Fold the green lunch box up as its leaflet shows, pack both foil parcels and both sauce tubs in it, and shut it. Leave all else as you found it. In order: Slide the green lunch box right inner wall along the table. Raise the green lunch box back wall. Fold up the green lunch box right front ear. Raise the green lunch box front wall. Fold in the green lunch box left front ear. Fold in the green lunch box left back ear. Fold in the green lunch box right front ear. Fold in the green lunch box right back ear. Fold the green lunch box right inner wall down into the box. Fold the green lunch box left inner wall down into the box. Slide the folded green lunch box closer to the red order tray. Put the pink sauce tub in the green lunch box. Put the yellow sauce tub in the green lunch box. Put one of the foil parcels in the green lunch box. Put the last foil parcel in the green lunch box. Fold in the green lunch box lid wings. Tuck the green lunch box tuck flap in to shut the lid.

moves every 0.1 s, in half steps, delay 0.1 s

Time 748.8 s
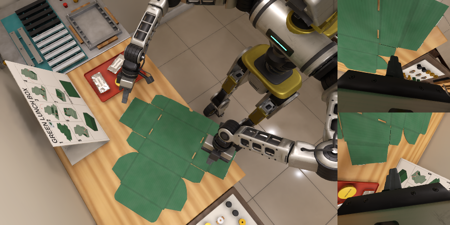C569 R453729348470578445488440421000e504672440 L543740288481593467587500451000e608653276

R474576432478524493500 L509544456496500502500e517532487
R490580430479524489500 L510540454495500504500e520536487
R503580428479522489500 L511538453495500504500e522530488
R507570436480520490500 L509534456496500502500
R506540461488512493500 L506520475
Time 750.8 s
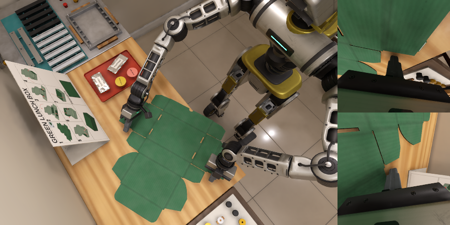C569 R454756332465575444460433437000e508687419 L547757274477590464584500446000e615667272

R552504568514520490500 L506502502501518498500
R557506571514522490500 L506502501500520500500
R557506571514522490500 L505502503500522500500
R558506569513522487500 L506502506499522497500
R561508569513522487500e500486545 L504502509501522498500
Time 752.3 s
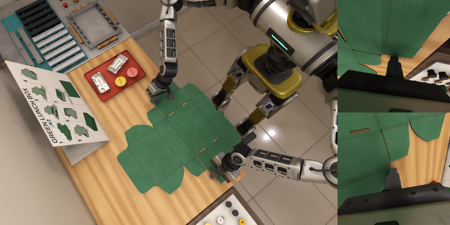C569 R482756365465590474427456447008e506679446 L548757278466590474559499419000e623667270

R464470513497502486500 L494460506500496500500
R465462506493510481500 L498460522500496500500
R485470502491514473500 L503472540
R494478501490516470500 L508482548
R496484502489518469506 L508484552
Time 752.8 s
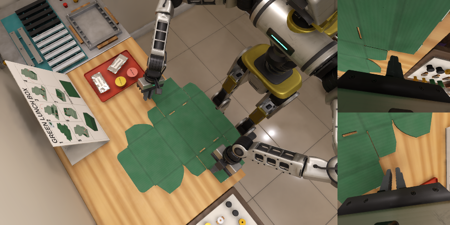C569 R476748367482594471415470457012e506675449 L548749285466590474561500420000e622663270

R499486502489518469500 L509490553
R500488500490518470505 L509494553
R500490500490516470500 L509498553
R501490498489516469505 L509500553
R503490499489518469500 L509500553
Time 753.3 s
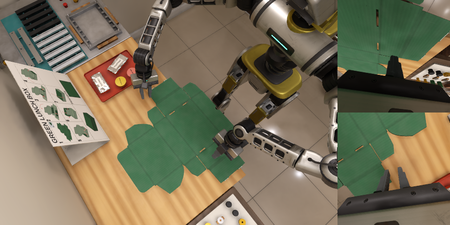C569 R476745367504593463404494474028e506676449 L551747300466590474560500420000e617664272

R504490498491518469509 L511502554e469502511
R502490497490516470500 L512504552e468504513
R500488496490516470511 L510504551
R499488497490518470500 L511504554
R501490498490518470511 L512504552
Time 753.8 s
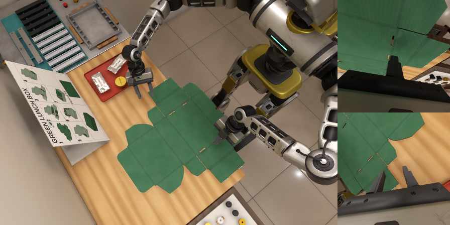C569 R477742366524585453403522490048e506679448 L553747315466590474561500420000e608667275

R501490498489518469500 L512506552
R499490497489516469511 L510506551
R500488496490516470500 L510506551
R500490496490518470511 L512508552
R499490497490518470500 L510512551
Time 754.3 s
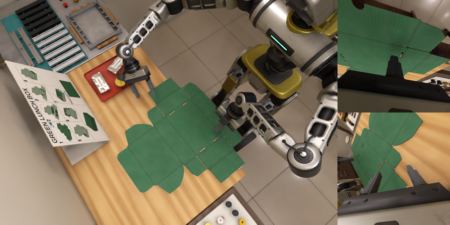C569 R477739365538570440413549502081e507683446 L556749330466590474560500420000e599672282

R499492497490516470510 L509518550
R499494494489516469500 L508524548
R500494493489518469506 L509526541
R504498490490518470500 L507524526
R507500485490518470507 L504522509
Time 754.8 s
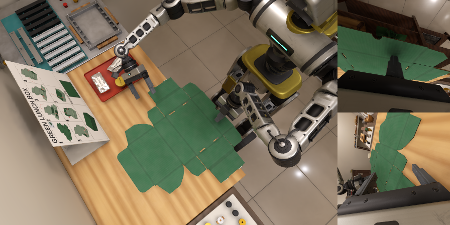C569 R477737364545552427432573509097e508688444 L558755341466590474560500420000e591680290

R511504479490516470500 L502520501
R514508474490516470506 L502520501
R518512471489518469500 L502520501
R515512472489518472500 L502518501
R511506483495510482500
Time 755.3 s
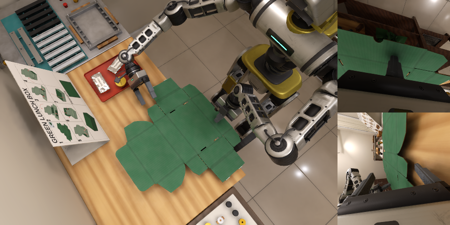C569 R481739357544531416458590511110e511696442 L559760342466590474560500420000e591683291

hold
R500500500
hold
R502502497
R515508476494498498500
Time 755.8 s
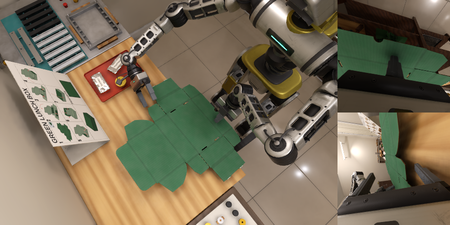C569 R482739356544529415460591511110e511696442 L559761342466590474560500420000e591683291

R529512457489498495500
R536510447490498496500
R535506444
R533502443
R530502448 L498498499500500500515
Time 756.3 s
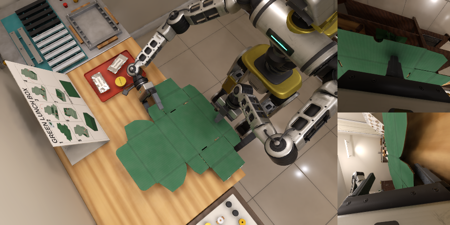C569 R491741342546523414462592505110e514701435 L559760342466590474560500420000e591683291

R517502468e500500488 L490476496501500498500
R506500490e498496496 L476454492501500498538
Re499496502 L457458489502500497500
L439476485503500495534
L427490478503500495500
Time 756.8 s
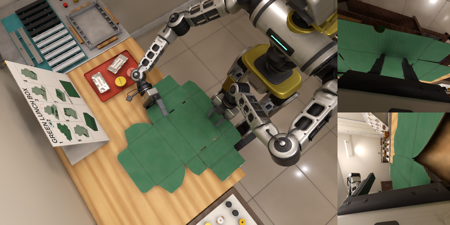C569 R494741338546523414462592505110e513701434 L550752339469592476561499420077e591676289

L423494473503498495513
L425506465506498494500
L434518458505500496500
L460522470
L488522490
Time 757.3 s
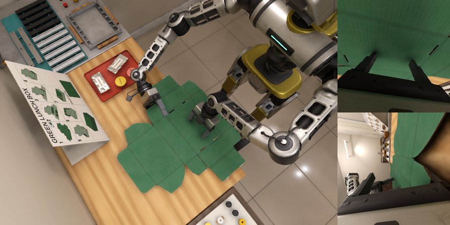C569 R493742338546523414462592505110e513701434 L532755330473594479561500421090e589675290

L500524500500500500500
R502498501497500501495 L503526499
R507494504493494512500 L503526499
R516488508487486525494
R520486510485484531500
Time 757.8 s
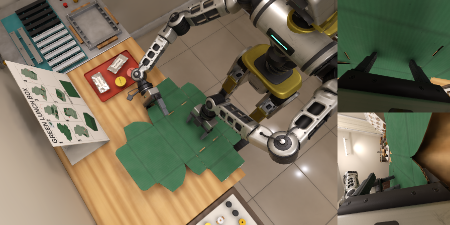C569 R495741339547524415453588499101e514701436 L532756330472594479561500421089e589676291

R521488511485484531494
R523490512484482530500
R525492513484482530494
R525494513485482528500
R525494513485482528494
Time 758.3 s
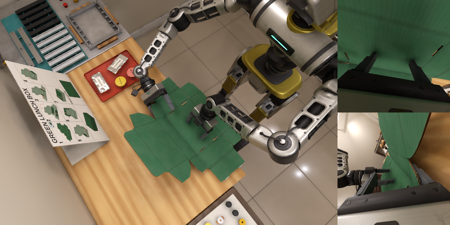C569 R500741344551527418431569480092e514701441 L532756330472594479560500420089e589676291

R524496515485482528500
R524496515484482530495
R524496515484482530500
R524496515484482530496
R524502515482482529500
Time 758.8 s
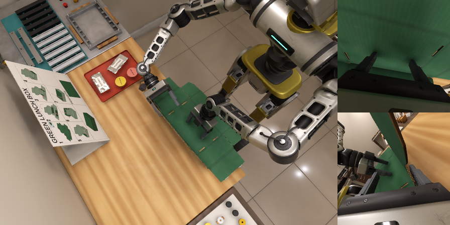C569 R505741348554531422419542460081e515701447 L532756330472594479560500420089e589676291

R521506516482482529497
R521510516483482527500
R520514517483482527496
R520518517484482530500
R518518516486484526500e503500514
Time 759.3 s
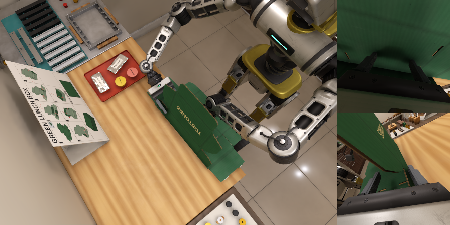C569 R509743353556534424418511444076e517702450 L532756330472594479560500420089e589676291

R514514511490490515500
hold
hold
hold
R465504518499500502503
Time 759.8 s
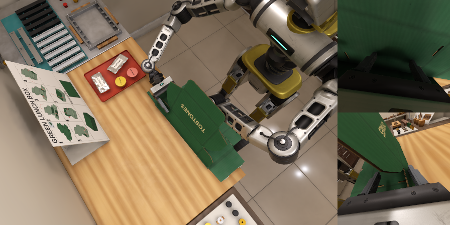C569 R510744354556534424419501441076e517702452 L532756330472594479560500420089e589676291

R427504534496502507500
R411506551495504508500
R425508559492504509503
R463508566488504516500
R503508570484500521503
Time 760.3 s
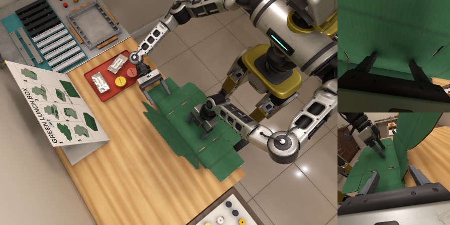C569 R493746367550533420418489444082e517701454 L532756330472594479560500420089e589676291

R537506568484498521500 L502522497504496493500
R558504562484498521500 L499524497507496488500
R561506553484496525500 L499524497509496486500
R556510542483494527504 L499524497509496486500
R550516536483492527500 L498524496509498486500
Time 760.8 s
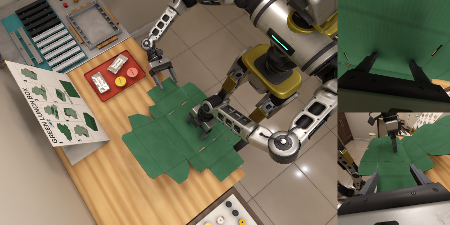C569 R507747384545531416426461445089e527698475 L532757330481597485560500420089e589676291

R548524533483492527500e524488534 L498524496509498486500
R553538521484492525500e523498524 L497524498509498486500
R558548506488492523500 L495524497507498488500
R556534471493496512500 L495524497507498488500
R549510441498498503500 L495524497507498488500
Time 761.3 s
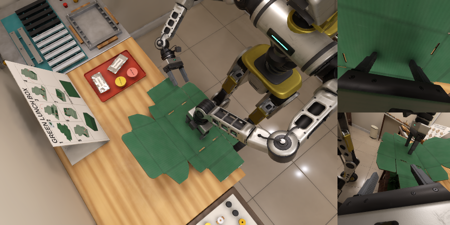C569 R522756387544529415440439448089e533699481 L531757330493600495560500420089e588677292

R547500426
R544494431503500499496 L497522498500498500500
R530474453507498497500
R513454472511496493487
R501458479521498489500
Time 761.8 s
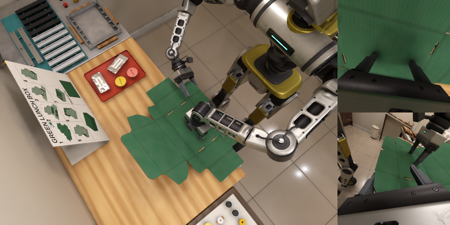C569 R532751373546533418440443444073e530700478 L531757330496600497561500420090e588678292

R498468480531498489487
R496476481535500489500
R493484481535506489489
R492490483537510490500
R489494484536512492489
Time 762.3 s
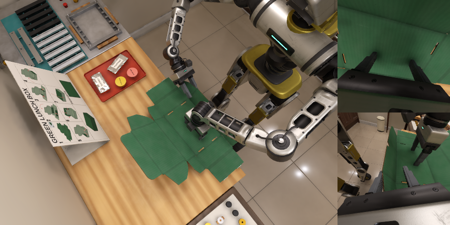C569 R532746369548554431435468430050e522692473 L531757330496600497560500420090e588678292

R486498484535514494500
R491500485535516494487
R497502482536518495500
R507504478534518495490
R519506467525516497500e477498457
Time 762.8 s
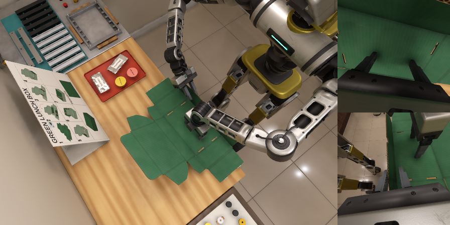C569 R532745365542572445425494434018e516690465 L531757330496600497561500420090e588678292

R529510461519514500496
R519508474
R506506490
hold
R497504498503500499500
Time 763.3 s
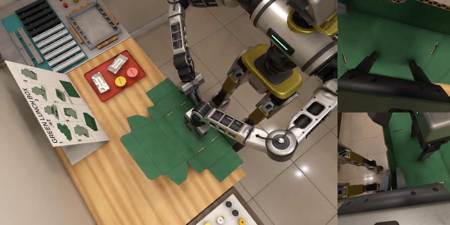C569 R537747360539576448421499438014e513691459 L531757330496600497561500421090e588677292

R496504500503500499485
R494502498
hold
hold
hold
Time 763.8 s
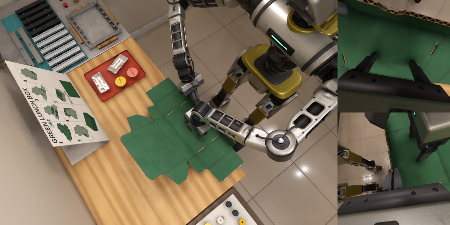C569 R536747359537577448421497439003e513691458 L531757330496600497561500421090e588677292

hold
R499502502501500498500 L504478498500498500497
R495500497500500500500 L506438494501494503474
L513422487504484509500
R497500501500500500500 L530434479507472511477
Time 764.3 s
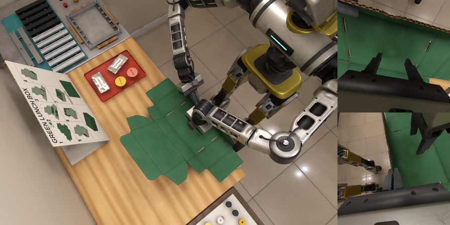C569 R536746359537577448421496439003e513691458 L532746328493600498565503424064e591672288

R501502503497500505500 L545448469509466513500
R502504504494500510500 L557458462509466513479
R506504506493500512500 L564472462510466511500
R506502506493500512500 L569484465511468512493
R506502506491500514500 L583494474510468511500
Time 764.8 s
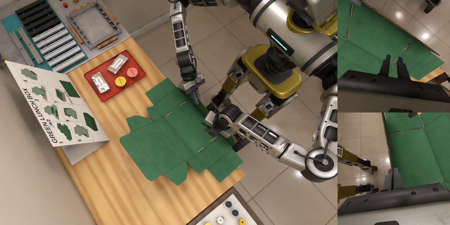C569 R536746359530576442422485439003e514690462 L548736319481598502585518450012e614667273

R507502504493500512500 L594500481511468509488
R503502502496500507500 L601504490512470507500
L600506495510472506500
L581508499512470507500
L556518505514468509500
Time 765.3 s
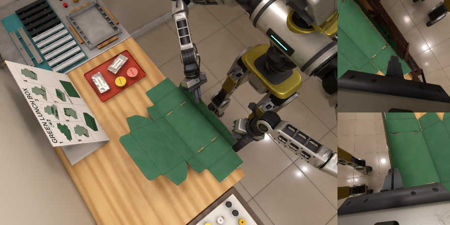C569 R537746360525575438423477441003e516690464 L574737317471596505593530479000e644670268

L522552514511472509500e524522503
L492578516510478506500e485540505
L469552492511482502500e480522502
L457510463512484496500e487496499
L446486461517480492500e478486498
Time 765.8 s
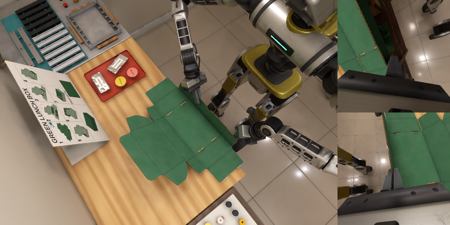C569 R537746360525575439423477441003e515691464 L572748316466594509594534503000e645674269

L440484474522476491500
L436486493522476491500
L434490511522474491500
L442494532524474489500
L454498547525474490500
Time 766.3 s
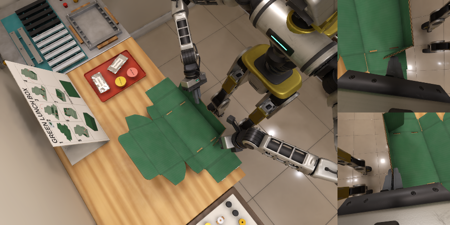C569 R537747360525575438422477441003e516691464 L555745316472593522593520532000e631675269

L467502557524474492500
L481504564525474490500
L500506564525474490500
L515506559522476491500
L513504536513486494500
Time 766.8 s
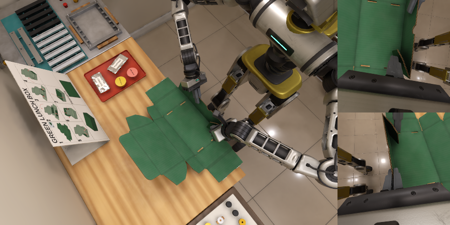C569 R537747360525575439423477441003e516691464 L551746332473589537582502557000e624681272

L504502512
hold
hold
hold
L482484468503500502500
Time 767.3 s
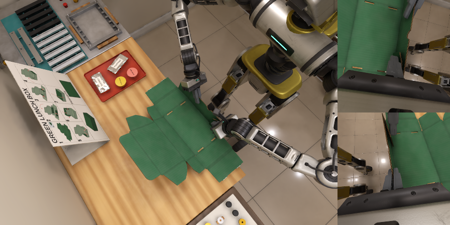C569 R537747360525575439423477440003e515691464 L552746333473588538581500558000e624681272

L467464437505498503500e516474489
L474442432507492507500e530466486
L488434440511486509500
L497458430511488509500
R500502500501500498500 L500490410508490505500
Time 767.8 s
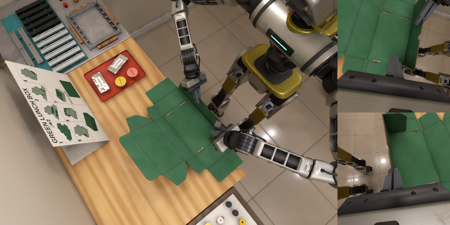C569 R537746360525575438423477440003e515691464 L547733315464583542577501564000e634675269

R498502499504500493500 L498508402507492504500
R497500498510500488500 L495514402506494506500
R495500497511500486500 L492518403506494506500
R494500494511500486500 L486522406506494506500
R494500494511500486500 L471532418506492506500
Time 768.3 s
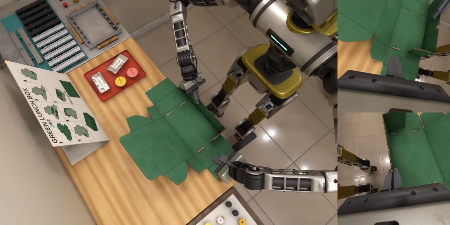C569 R536746359533576444421489439003e514691461 L546737288457578545572500569000e640678269

R495500497510500488500 L457546433506492506500
L453564447504494505500
L454572464502496504500
R500502500 L450552504501496503500
L453522541
